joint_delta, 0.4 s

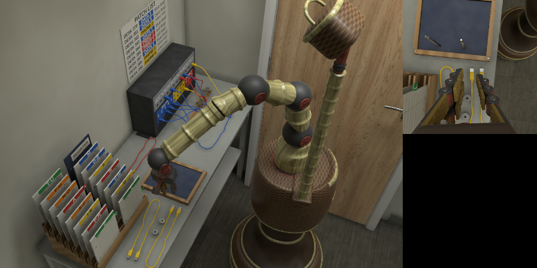R joints -38 12 42 69 -12 67 138, 522 312 952, -1 -26 -97, -100 7 -1, 24. Torso joints 163. Camera 165 1292 2308, 16 -69 -71, -98 -22 0

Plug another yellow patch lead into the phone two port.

R488525493479511506527500
